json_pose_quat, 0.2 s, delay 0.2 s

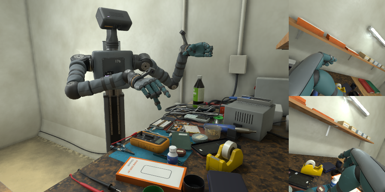R 534 157 172, 54 42 -73, 80 3 60, 72, tips 15 -12 123, 15 106 124, 6 43 74, -10 40 67, -21 39 60. L 322 387 356, 79 -56 -24, -61 -76 -23, 96, tips 15 12 123, 21 -106 124, 4 -106 125, -13 -107 122, -28 -104 102. Camera 1174 -46 342, -96 20 -22, 20 98 -1
{"right": {"position": [0.534, 0.157, 0.172], "rotation": [0.075, 0.596, 0.713, 0.360], "gripper": 0.072, "thumb": [0.015, -0.012, 0.123], "index": [0.015, 0.106, 0.124], "middle": [0.006, 0.043, 0.074], "ring": [-0.010, 0.040, 0.067], "little": [-0.021, 0.039, 0.060]}, "left": {"position": [0.322, 0.387, 0.356], "rotation": [0.117, 0.717, -0.328, 0.604], "gripper": 0.096, "thumb": [0.015, 0.012, 0.123], "index": [0.021, -0.106, 0.124], "middle": [0.004, -0.106, 0.125], "ring": [-0.013, -0.107, 0.122], "little": [-0.028, -0.104, 0.102]}}

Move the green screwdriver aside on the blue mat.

{"right": {"position": [0.491, 0.164, 0.118], "rotation": [-0.069, 0.737, 0.593, 0.316], "index": [0.016, 0.106, 0.124]}, "left": {"rotation": [0.117, 0.717, -0.328, 0.603]}}
